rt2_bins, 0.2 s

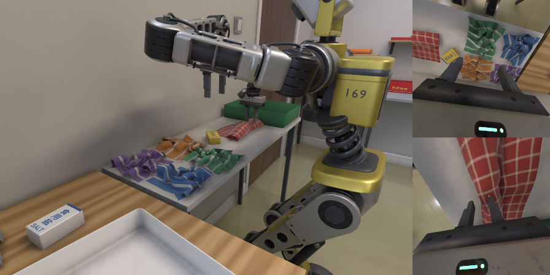R 388 -260 61, 1 0 -100, 100 4 1, 31. L 351 97 252, 0 0 -100, -4 100 0, 79. Base. Camera -150 805 413, 57 -75 -35, -79 -61 1

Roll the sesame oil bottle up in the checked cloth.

0 128 128 128 128 128 128 195 128 128 128 128 128 128 73 128 128 128
